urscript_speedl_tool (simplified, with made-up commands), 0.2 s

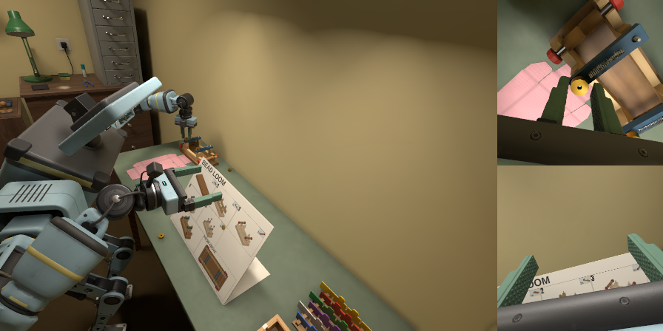R -67 387 493, 83 7 55, 55 3 -84, 110. L -282 649 1225, 0 100 0, 98 0 -22, 28. Base. Camera 770, 6 55 83, 99 -11 0

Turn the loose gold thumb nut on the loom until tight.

right: speedl(in_tool([0.000, 0.000, 0.000, 0.00, 0.00, 0.00]), a=5)
right: rq_move(0)
left: speedl(in_tool([-0.001, 0.000, 0.005, 0.01, 0.04, -2.12]), a=5)
left: rq_move(191)
set_base([0.000, 0.000, 0.00])
